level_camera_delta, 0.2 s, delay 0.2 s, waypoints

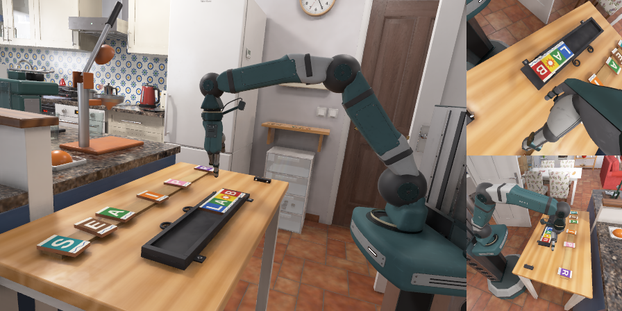R -22 226 908, 19 80 57, -12 60 -79, 61, tips 15 -5 124, 15 98 125, 6 44 74. Camera 308, 2 22 98, 100 -10 0

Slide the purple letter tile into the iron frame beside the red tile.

R480501551506571531499t500500500i500500500m500500500
